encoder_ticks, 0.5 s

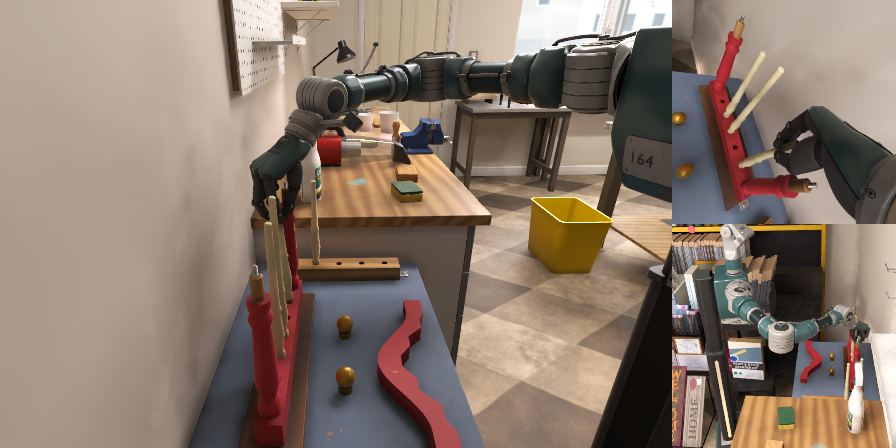R joints 83 68 -86 99 83 -48 4, 587 -269 1022, 6 0 -100, 88 47 5, 2, tips 15 37 124, 24 51 125, 6 57 125, -10 43 56, -22 41 51. Torso joints 744. Base. Camera 653 389 1295, -23 -88 -41, -97 25 -1
2987,2826,1071,3176,2988,1506,2089,2,15,37,124,24,51,125,6,57,125,-10,43,56,-22,41,51,744,0,0,2048

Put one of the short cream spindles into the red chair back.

2974,2824,1068,3174,2977,1520,2095,0,14,43,122,23,51,125,6,51,123,-10,43,57,-22,41,52,744,0,0,2048
